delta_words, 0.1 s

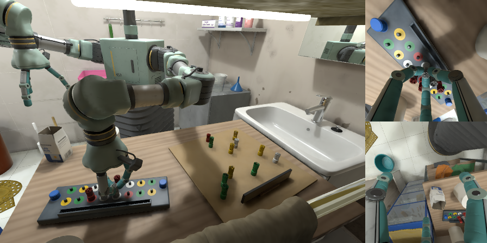R -492 211 567, 0 100 0, 92 0 -38, 142, tips 0 -82 147, 71 41 147, -71 41 147. L -167 357 294, 0 100 -1, 5 -1 -100, 9, tips 0 12 145, 11 -7 145, -10 -7 146. Base. Camera 413, 1 48 88, 100 -3 0

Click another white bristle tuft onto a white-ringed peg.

R right 0 L right 1 down 12 tipaway 0 open 8t500478486i470515477m528517478 B500500500
